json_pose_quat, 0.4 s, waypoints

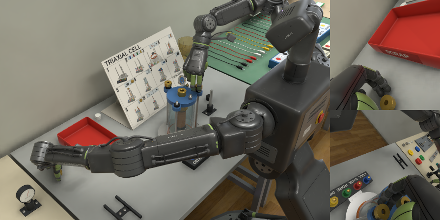R 351 16 226, 1 -7 -100, -36 93 -7, 18, tips 15 30 124, 24 64 125, 6 63 125, -10 41 58, -21 41 52. L 561 524 16, 0 -1 -100, -87 50 0, 38, tips 15 -20 124, 24 -73 125, 6 -73 125, -10 -40 66, -22 -39 59. Base. Camera -288 909 965, 53 -59 -62, -74 -67 1
{"right": {"position": [0.351, 0.016, 0.226], "rotation": [0.002, 0.181, -0.983, 0.035], "gripper": 0.018, "thumb": [0.015, 0.030, 0.124], "index": [0.024, 0.064, 0.125], "middle": [0.006, 0.063, 0.125], "ring": [-0.010, 0.041, 0.058], "little": [-0.021, 0.041, 0.052]}, "left": {"position": [0.561, 0.524, 0.016], "rotation": [0.003, 0.501, -0.865, 0.003], "gripper": 0.038, "thumb": [0.015, -0.020, 0.124], "index": [0.024, -0.073, 0.125], "middle": [0.006, -0.073, 0.125], "ring": [-0.010, -0.040, 0.066], "little": [-0.022, -0.039, 0.059]}, "base": [0.000, 0.000, 0.000]}

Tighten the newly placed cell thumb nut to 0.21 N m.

{"right": {"rotation": [0.006, -0.231, -0.972, 0.034], "gripper": 0.004, "thumb": [0.020, 0.066, 0.107], "index": [0.021, 0.046, 0.119], "middle": [0.005, 0.048, 0.118], "ring": [-0.011, 0.042, 0.056], "little": [-0.021, 0.041, 0.051]}, "left": {"position": [0.561, 0.525, 0.016], "ring": [-0.010, -0.040, 0.065], "little": [-0.021, -0.039, 0.059]}, "base": [-0.001, 0.000, 0.000]}
